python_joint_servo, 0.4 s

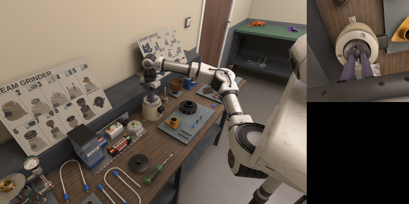R joints 57 105 -87 81 -75 95 -65, 797 -152 121, 0 0 -100, -100 1 0, 15. Torso joints 580. Base. Camera 262 440 697, 52 -60 -61, -76 -64 -2
arm.servo_j([0.994, 1.839, -1.516, 1.409, -1.315, 1.666, -1.131])
arm.gripper.move(0.015)
torso.move(0.580)
base.move(0.000, 0.000, 0.000)

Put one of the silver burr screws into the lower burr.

arm.servo_j([0.993, 1.843, -1.514, 1.405, -1.311, 1.671, -1.132])
arm.gripper.move(0.022)
